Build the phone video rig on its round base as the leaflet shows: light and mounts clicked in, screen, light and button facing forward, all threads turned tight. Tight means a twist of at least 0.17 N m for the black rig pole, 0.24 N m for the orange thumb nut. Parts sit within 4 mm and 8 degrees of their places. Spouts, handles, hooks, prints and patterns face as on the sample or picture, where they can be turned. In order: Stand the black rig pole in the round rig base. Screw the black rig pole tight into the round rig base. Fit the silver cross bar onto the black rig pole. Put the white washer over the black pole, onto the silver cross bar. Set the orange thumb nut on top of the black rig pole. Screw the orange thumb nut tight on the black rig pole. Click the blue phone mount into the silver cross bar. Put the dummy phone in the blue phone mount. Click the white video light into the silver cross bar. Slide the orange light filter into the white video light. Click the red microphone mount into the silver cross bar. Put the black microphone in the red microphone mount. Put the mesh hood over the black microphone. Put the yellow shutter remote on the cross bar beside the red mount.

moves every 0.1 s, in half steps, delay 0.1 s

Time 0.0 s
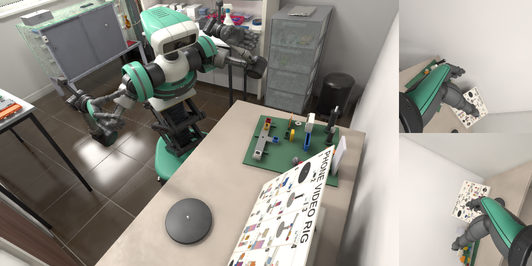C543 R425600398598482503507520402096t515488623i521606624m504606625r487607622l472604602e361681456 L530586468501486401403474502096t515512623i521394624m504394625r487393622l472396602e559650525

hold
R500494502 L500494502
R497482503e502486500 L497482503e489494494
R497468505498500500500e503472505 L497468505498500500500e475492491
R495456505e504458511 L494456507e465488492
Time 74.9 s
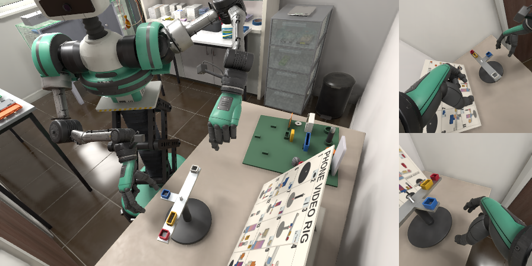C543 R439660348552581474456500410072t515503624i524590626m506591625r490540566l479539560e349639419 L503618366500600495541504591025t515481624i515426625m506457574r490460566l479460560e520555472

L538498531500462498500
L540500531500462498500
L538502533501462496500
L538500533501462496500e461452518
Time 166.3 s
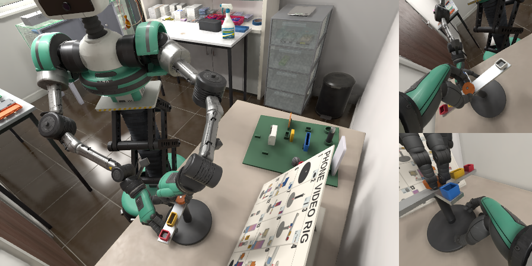C543 R459673337572569495503491400072t516503624i524590626m506591625r490540566l479539560e353625408 L469644337500600501588501453026t514474624i525433626m505435625r490457556l478458550e497599403

Rt487499498 Lt501490498i498506499m500505499
Lt501501500i499499500m499500500
Lt501501500i499498500m500499500
Lt501501500i499498500m500498500
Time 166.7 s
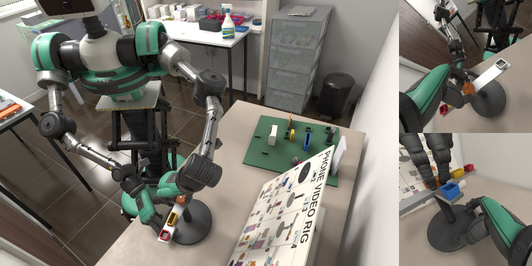C543 R459673337572569495503491400072t516504624i524590626m506591625r490540566l479539560e354625408 L469644337500600501588500452029t514476624i525431626m504433626r490457556l478458550e497599403

Rt487499499 L502500498500500500500t500502500i499498500
L502498500t500505500i499495500m500495500r500501501l500501501
L502492500t500507500i499491499m501490499r500500503l501503503
L500486500500494500500i499494499m502490499r500501505l500501504
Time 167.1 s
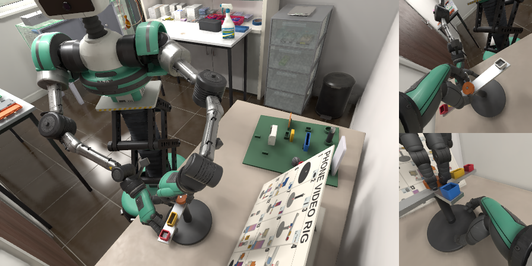C543 R459673337572569495503491400072t516504624i524590626m506591625r490540566l479539560e353625408 L470643337500600501588500452037t515479624i524427626m505429626r490457556l478459551e498599403

L500488498500462500500t500502500i500498499m501496499r500503505l501501506e535496528
L500496498500426500500i501501500m501500500r500502505e565500559
Rt487500499 L502500500500404500500m500502500r500501504l501501504
L500500500500400502500
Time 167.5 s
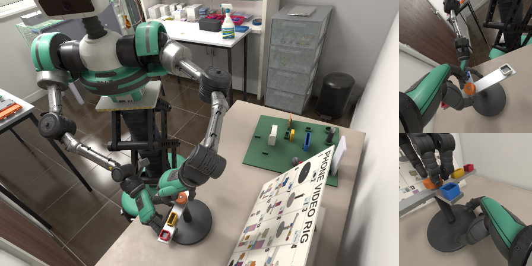C543 R459673337572569496503491400072t516504624i524590626m506591625r490540566l479539560e353625408 L470642337501600501599500484045t515483624i524423625m506423625r490460563l479460557e508599412

L500500500500398502500r500500502
L498500500498398502500r500500502l500500501
Rt487499498 L498500500498400500500
L498500500500400502500
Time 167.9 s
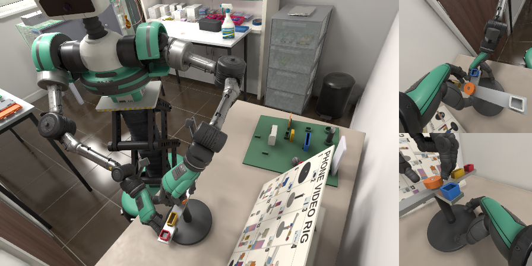C543 R459673337572569496503491400072t516504625i524590626m506591625r490540566l479539560e353625408 L470642338500600501586499552045t515483624i524423625m506424625r490460566l479461559e519596427

L498502498500400502500
L498502498500400502500
Rt487499499 L498500498500402500500
L500500498500406500500e495496487
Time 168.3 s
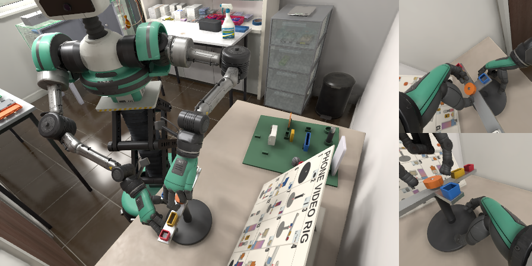C543 R459673337572569495503491400072t516504624i524590626m506591625r490540566l479539560e353625408 L469642338499600501533499594045t515483624i524423625m506424625r490460566l479461560e521594432

L500508498498438500500
L500516498498474500500
L500518500
hold
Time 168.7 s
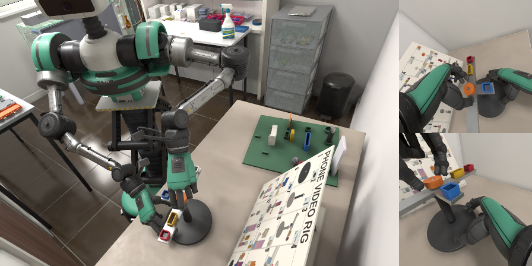C543 R459673337572569495503491400072t516504624i524590626m506591625r490540566l479539560e353625408 L469644338499600500497500600045t515483624i524423625m506424625r490460566l479461560e521594431

hold
hold
Rt487498499 L500498498t500495500i500505500m500504500
L500496498
L500498498i500505500m500504500
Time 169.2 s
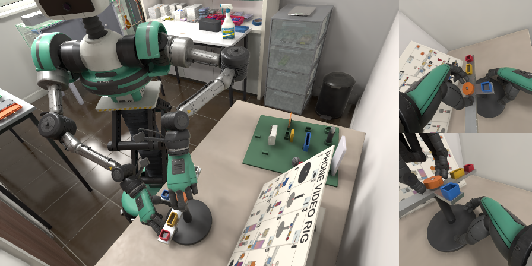C543 R459673337572569495503491400072t516504625i524590626m506591625r490540566l479539560e353625408 L469644338500600500497500600038t515480624i524427625m506427625r490460566l479461560e521594431

Lt500497500i500505500m500504500
Lt500497500i500504500m500504500
Rt487498498 L500502498t500497500i500505500m500504500
Lt500501500i500502500m500504500
